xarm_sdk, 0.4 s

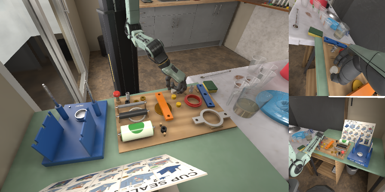R 487 -21 816, 0 0 -100, 89 46 0, 36, tips 20 28 148, 31 83 150, 9 83 150, -13 48 80. Camera 851 -519 1328, -57 44 -69, 62 79 -1
arm.set_servo_cartesian([486.8, -21.3, 816.1, -179.8, -0.2, 117.2])
arm.set_gripper_position(263)
arm.move_thumb(19.8, 28.4, 148.4)
arm.move_index(30.9, 83.3, 149.9)
arm.move_middle(8.6, 82.8, 149.8)
arm.move_ring(-13.4, 48.0, 79.9)

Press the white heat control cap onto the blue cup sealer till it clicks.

arm.set_servo_cartesian([486.0, -21.7, 808.9, -179.9, -0.1, 117.1])
arm.set_gripper_position(162)
arm.move_thumb(19.9, 33.5, 148.4)
arm.move_index(30.9, 74.8, 149.9)
arm.move_middle(8.6, 74.2, 149.8)
arm.move_ring(-13.5, 48.2, 79.3)
